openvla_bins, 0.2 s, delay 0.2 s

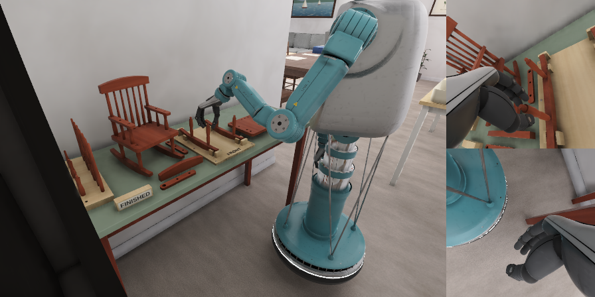R 620 116 1420, 62 77 14, -69 45 57, 30, tips 15 24 124, 21 69 125, 4 69 125. L -62 -99 1000, -4 89 45, 96 16 -24, 25, tips 15 -27 124, 24 -66 126, 7 -67 125. Base. Camera 1260, 0 -87 -49

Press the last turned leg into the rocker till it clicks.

128 128 128 128 128 128 79 128 128 128 128 128 128 128 128 128 121 119 125 132 130 124 66 128 128 128 128 128 128 128 128 128 128 128 128
